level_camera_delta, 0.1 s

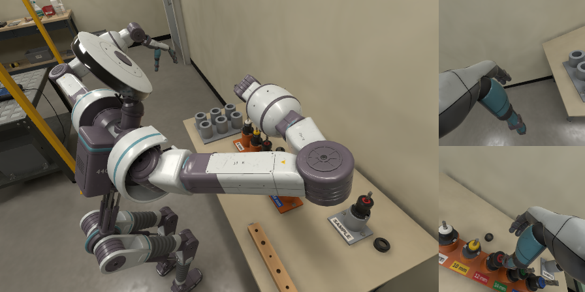R 162 659 828, 0 100 -1, 92 0 38, 70, tips 21 13 153, 33 103 155, 9 103 155. L -395 585 1423, 0 100 0, -75 0 -66, 119, tips 22 14 152, 30 -130 154, 6 -130 154. Camera 916, -7 68 73, 99 10 0

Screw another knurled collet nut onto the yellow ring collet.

R523510524501463500501t501500500i500500500m500500500 L500500500500500500500
